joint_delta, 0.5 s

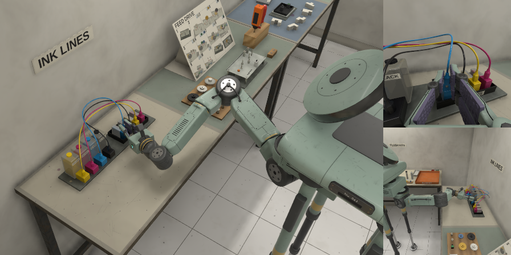R joints 17 108 -107 115 -157 97 113, 823 232 85, 98 -14 -15, -14 -99 2, 12. Torso joints 592. Base. Camera -79 922 1192, 45 -56 -70, -74 -67 6

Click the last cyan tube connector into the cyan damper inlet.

R496484489492496495503488 B500500500
